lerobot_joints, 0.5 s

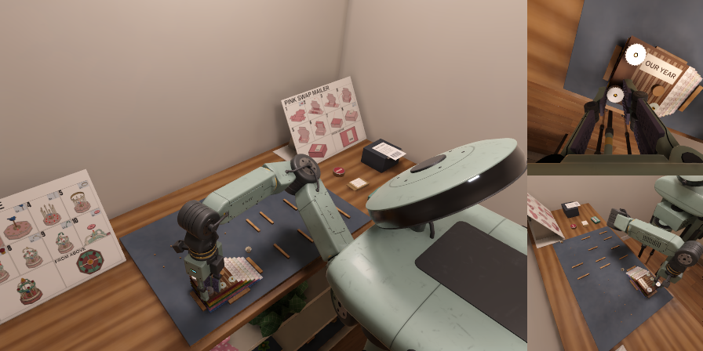R joints 21 115 -67 115 -58 98 79, 494 270 904, 0 0 -100, 39 -92 0, 24. Torso joints 500. Base. Camera -26 522 1685, 62 -51 -60, -64 -77 1
{"j1.pos": 20.5, "j2.pos": 114.5, "j3.pos": -67.1, "j4.pos": 115.3, "j5.pos": -58.0, "j6.pos": 98.1, "j7.pos": 79.1, "grip.pos": 20, "t1.pos": 499.8, "forward.pos": 0.0, "left.pos": 0.0, "turn_left.pos": 0.0}

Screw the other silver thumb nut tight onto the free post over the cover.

{"j1.pos": 20.5, "j2.pos": 114.6, "j3.pos": -67.2, "j4.pos": 115.3, "j5.pos": -57.9, "j6.pos": 98.0, "j7.pos": 79.4, "grip.pos": 32, "t1.pos": 499.8, "forward.pos": -0.1, "left.pos": 0.0, "turn_left.pos": 0.0}
